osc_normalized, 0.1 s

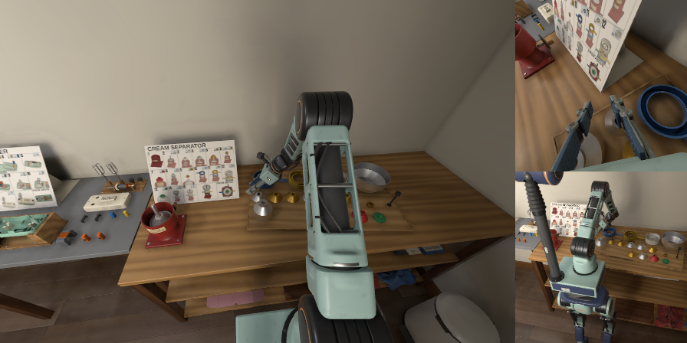R 615 89 106, 22 55 -81, 93 -38 -1, 40. Base. Camera 3 126 760, 74 -8 -67, -11 -99 0

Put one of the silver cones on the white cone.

[0.022, -0.054, -0.057, 0.000, 0.000, 0.000, 0.42, 0.000, 0.000, 0.000]
